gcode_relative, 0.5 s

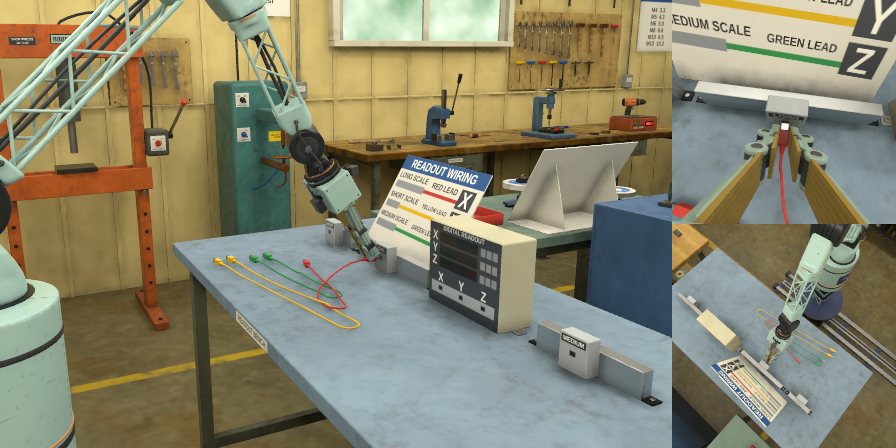R 342 -836 67, 15 -50 -85, -97 -23 -3, 15. Base. Camera -1244 -380 537, 95 -22 -24, -23 -97 -1

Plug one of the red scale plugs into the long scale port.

G91 G1 X2.8 Y-10.9 Z0.1 A0.0 B0.0 C0.0 S0.0
